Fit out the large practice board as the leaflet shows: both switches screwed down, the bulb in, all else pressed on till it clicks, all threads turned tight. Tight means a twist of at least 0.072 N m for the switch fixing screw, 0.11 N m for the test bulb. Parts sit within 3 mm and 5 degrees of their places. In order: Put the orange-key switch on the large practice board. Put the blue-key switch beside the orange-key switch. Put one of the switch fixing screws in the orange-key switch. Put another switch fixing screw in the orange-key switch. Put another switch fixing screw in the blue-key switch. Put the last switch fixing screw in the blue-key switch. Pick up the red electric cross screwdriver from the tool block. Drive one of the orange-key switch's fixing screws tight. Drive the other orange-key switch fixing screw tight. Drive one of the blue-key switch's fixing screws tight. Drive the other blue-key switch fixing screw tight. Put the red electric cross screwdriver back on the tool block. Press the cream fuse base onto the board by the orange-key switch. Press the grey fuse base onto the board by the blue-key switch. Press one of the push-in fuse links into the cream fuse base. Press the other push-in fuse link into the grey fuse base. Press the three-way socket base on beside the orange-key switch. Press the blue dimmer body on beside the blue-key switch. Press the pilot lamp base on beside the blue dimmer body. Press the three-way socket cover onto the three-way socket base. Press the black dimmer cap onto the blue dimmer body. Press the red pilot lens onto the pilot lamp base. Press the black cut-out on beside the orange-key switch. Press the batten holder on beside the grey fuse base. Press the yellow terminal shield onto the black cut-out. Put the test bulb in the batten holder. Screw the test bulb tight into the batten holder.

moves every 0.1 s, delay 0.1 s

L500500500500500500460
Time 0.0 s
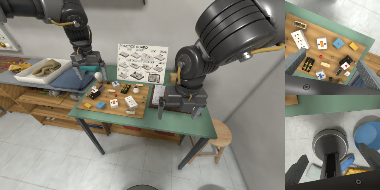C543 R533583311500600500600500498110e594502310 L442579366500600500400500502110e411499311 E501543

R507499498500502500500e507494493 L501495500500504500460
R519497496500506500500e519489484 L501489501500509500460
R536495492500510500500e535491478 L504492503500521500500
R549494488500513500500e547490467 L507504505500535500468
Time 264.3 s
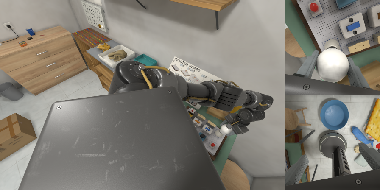C552 R583573146499600500450500413110e549503095 L638677316499600500484500599058e581586318 E580552

L500500500500547500500
L500500500500557500500
L500500500500557500500
L500500500500558500500
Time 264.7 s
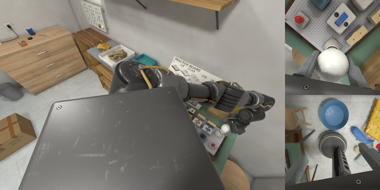C552 R583573146499600500450500413110e549503095 L638677316500600500536500593058e582585317 E580552

L500500499500558500500
L500500499500557500500
L499500499500557500500
L499500499500557500500
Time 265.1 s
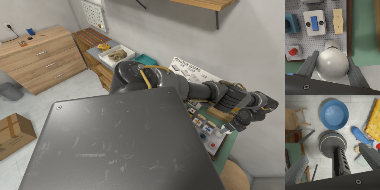C552 R583573146499600500450500413110e549503095 L638677316500600500594500535058e582585316 E580552

L499500499500558500500
L499500499500557500500
L498500498500557500500
L498500499500557500500
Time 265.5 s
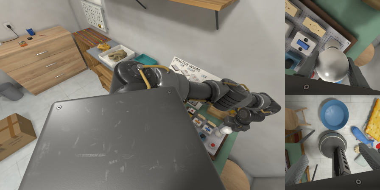C552 R583573146499600500450500413110e549503095 L638678316500600500589500454058e582584317 E580552

L498499499500558500500
L497499499500557500500
L497499499500558500500e503490508
L497499500500557500500
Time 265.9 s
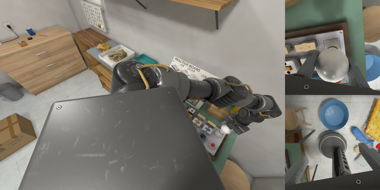C552 R583573146499600500450500413110e548503095 L638678316501600500526500403058e582582319 E580552

L497499500500557501500
L497500500500557501500
L497500501500555500500
L497499501499541500500
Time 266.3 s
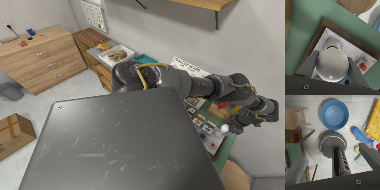C552 R583573146499600500450500413110e549503095 L638678316500600500446500416058e584578320 E580552

L497499501500525501510
L498499501500511501500
L498499501
hold
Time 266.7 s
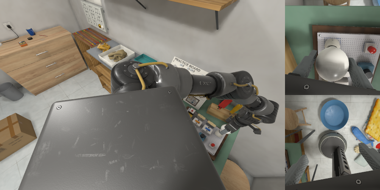C552 R583573146499600500450500413110e549503095 L638678316500600500416500446068e584575321 E580552

L500500500500496500500
L501501500500478500500
L501501500500458500500
L500500500500448500500
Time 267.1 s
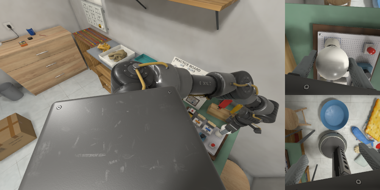C552 R583573146499600500450500413110e549503095 L638678316500600500423500436068e584576321 E580552

L500499500500447500500
L499500500500447500500
L500500500501446500500
L500500500501446500500
